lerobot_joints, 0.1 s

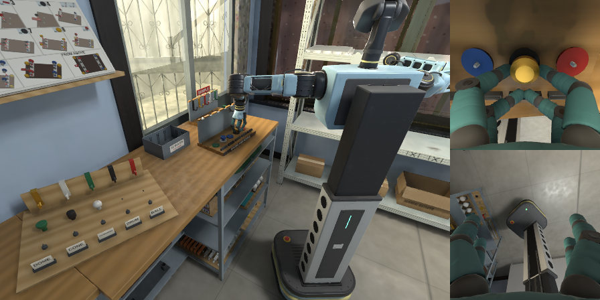R joints 121 84 -110 132 -81 96 1, 347 -300 271, 0 0 -100, -68 -73 0, 112, tips 19 -66 131, 19 66 131, -19 66 131, -19 -66 131. L joints 78 74 -103 87 -92 65 -26, 444 456 57, 0 0 -100, 77 -63 0, 30, tips 18 23 131, 19 -24 131, -19 -8 126, -19 6 126. Torso joints 828. Base. Camera -832 570 676, 85 -2 -52, -2 -100 0
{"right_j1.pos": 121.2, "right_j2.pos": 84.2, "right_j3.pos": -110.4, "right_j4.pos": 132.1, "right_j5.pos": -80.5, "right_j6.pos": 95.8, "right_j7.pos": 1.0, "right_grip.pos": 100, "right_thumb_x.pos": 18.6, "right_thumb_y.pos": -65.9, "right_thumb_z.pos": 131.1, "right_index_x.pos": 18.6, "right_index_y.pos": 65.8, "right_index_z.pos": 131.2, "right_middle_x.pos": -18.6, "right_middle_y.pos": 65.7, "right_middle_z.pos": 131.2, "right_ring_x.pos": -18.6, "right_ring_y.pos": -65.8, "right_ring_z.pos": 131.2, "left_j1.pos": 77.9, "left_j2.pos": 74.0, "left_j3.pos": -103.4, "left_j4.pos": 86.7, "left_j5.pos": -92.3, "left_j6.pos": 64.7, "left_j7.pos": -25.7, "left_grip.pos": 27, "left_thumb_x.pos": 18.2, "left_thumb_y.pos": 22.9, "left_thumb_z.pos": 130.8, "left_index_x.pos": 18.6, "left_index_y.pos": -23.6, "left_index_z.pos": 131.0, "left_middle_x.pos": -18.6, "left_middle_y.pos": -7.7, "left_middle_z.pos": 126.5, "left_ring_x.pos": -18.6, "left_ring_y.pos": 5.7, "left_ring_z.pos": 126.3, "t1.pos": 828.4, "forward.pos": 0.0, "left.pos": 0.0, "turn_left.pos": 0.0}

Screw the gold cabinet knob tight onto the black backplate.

{"right_j1.pos": 121.2, "right_j2.pos": 84.2, "right_j3.pos": -110.3, "right_j4.pos": 132.1, "right_j5.pos": -80.5, "right_j6.pos": 95.8, "right_j7.pos": 1.0, "right_grip.pos": 100, "right_thumb_x.pos": 18.6, "right_thumb_y.pos": -65.8, "right_thumb_z.pos": 131.2, "right_index_x.pos": 18.6, "right_index_y.pos": 65.7, "right_index_z.pos": 131.2, "right_middle_x.pos": -18.6, "right_middle_y.pos": 65.7, "right_middle_z.pos": 131.2, "right_ring_x.pos": -18.6, "right_ring_y.pos": -65.7, "right_ring_z.pos": 131.2, "left_j1.pos": 77.4, "left_j2.pos": 75.4, "left_j3.pos": -103.1, "left_j4.pos": 86.7, "left_j5.pos": -92.0, "left_j6.pos": 64.6, "left_j7.pos": -62.1, "left_grip.pos": 14, "left_thumb_x.pos": 18.2, "left_thumb_y.pos": 11.8, "left_thumb_z.pos": 127.7, "left_index_x.pos": 18.6, "left_index_y.pos": -5.0, "left_index_z.pos": 124.9, "left_middle_x.pos": -18.6, "left_middle_y.pos": -5.8, "left_middle_z.pos": 125.4, "left_ring_x.pos": -18.6, "left_ring_y.pos": 3.9, "left_ring_z.pos": 125.2, "t1.pos": 828.1, "forward.pos": -0.1, "left.pos": 0.0, "turn_left.pos": 0.0}
